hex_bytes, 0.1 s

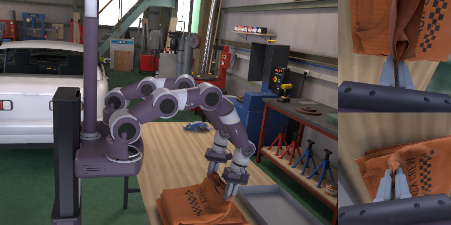R 293 664 1148, -17 98 -3, -96 -18 -23, 10. L 245 663 1343, -17 98 -5, -96 -18 -22, 9. Base. Camera 1654, 2 27 96, 100 -7 0

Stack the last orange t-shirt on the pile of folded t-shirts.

8017CE84F800800800F6E7FD7D3851800800800F74800800800
